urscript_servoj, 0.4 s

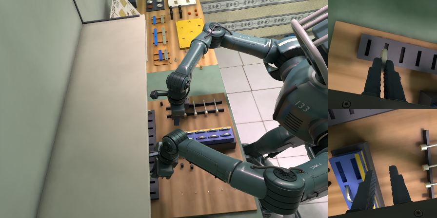R joints 106 21 -97 82 -79 89 -119, 520 -69 130, 9 0 -100, -1 -100 0, 22. L joints 118 25 -122 80 -80 61 -129, 617 150 128, 41 -1 -91, -1 -100 1, 6. Torso joints 249. Base. Camera 522 566 969, 4 -64 -77, -99 7 -11
servoj([1.8554, 0.3612, -1.6900, 1.4280, -1.3865, 1.5461, -2.0809]) # right
rq_move(203) # right
servoj([2.0644, 0.4438, -2.1214, 1.3984, -1.3979, 1.0614, -2.2568]) # left
rq_move(240) # left
set_torso([0.249])
set_base([0.000, 0.000, 0.0000])

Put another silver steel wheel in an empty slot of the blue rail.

servoj([1.8214, 0.5519, -1.7526, 1.5026, -1.6435, 1.3337, -2.1691]) # right
servoj([2.0613, 0.2366, -2.0253, 1.2543, -1.1390, 1.3230, -2.2554]) # left
rq_move(254) # left
set_base([0.000, 0.000, 0.0001])
